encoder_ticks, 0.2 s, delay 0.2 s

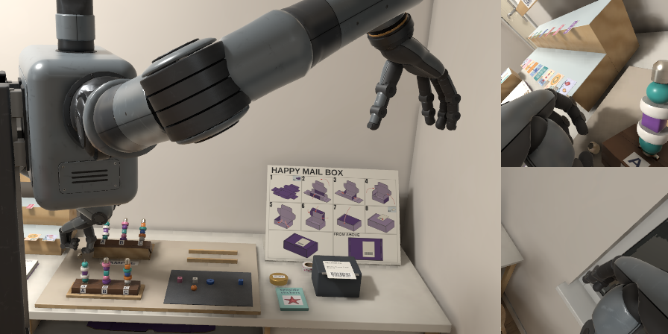R joints 7 106 18 101 -80 75 -162, 498 -346 607, 0 0 -100, 100 0 0, 96, tips 17 -13 122, 29 106 123, 6 107 125, -18 107 121. L joints -42 48 -10 99 19 -80 150, 113 567 32, 1 -1 -100, 73 -68 1, 10, tips 18 -28 108, 26 -65 109, 6 -44 75, -13 -40 67. Torso joints 832. Base. Camera -92 -1062 782, 40 87 -28, 91 -40 5
2130,3251,2249,3202,1137,2900,210,96,17,-13,122,29,106,123,6,107,125,-18,107,121,1572,2599,1939,3180,2262,1140,3756,10,18,-28,108,26,-65,109,6,-44,75,-13,-40,67,832,0,0,2048

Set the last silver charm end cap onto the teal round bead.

2130,3249,2250,3202,1136,2901,209,96,17,-13,122,29,106,124,6,107,125,-18,107,121,1599,2584,1918,3133,2250,1162,3755,5,18,-32,108,26,-61,109,6,-44,75,-13,-40,66,832,0,0,2048
